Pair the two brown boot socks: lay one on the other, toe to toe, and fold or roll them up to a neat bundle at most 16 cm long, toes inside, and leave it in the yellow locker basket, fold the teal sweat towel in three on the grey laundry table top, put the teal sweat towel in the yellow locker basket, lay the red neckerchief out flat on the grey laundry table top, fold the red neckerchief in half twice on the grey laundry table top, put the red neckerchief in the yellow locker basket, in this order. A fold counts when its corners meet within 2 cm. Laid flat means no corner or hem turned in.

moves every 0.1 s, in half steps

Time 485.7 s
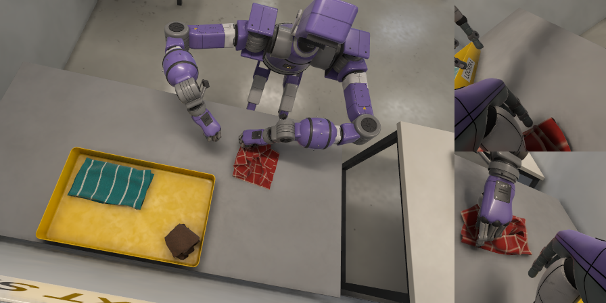C569 R508738356500600500571500430028t514517625i515577626m506544574r490540566e473705441 L551762358500600500599500487023t515480625i515427625m506457574r490460566e648708354

Lt500495500i500505500
Lt500495500i500505500
Lt500495500i500505500
Lt500495500i500505500
Lt500495500i500505500
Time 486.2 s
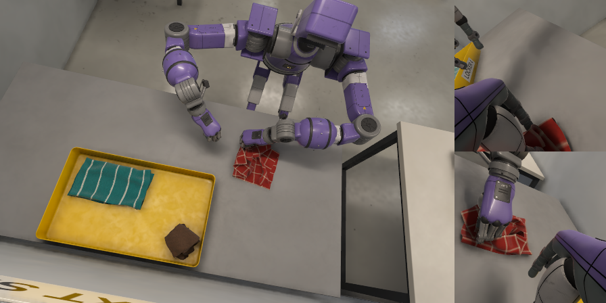C569 R508738356500600500571500430028t514517625i515577626m506544574r490540566e473705441 L551762358500600500599500487012t515473625i515434626m506457574r490460566e648708354

Lt500495500i500505500
Lt499495500i500506500
Lt500495500i501506500
Lt500495500i501506500
Lt500495500i501506500
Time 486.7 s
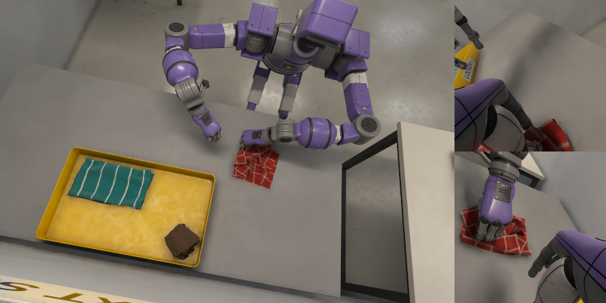C569 R508738356500600500571500430028t514517625i515577626m506544574r490540566e473705441 L551762358500600500599500487000t515465625i516443626m506457574r490460566e648708354

Lt500495500i501506500
Lt500495500i501506499
Lt500494500i501506499
Lt500492499i501506498
hold
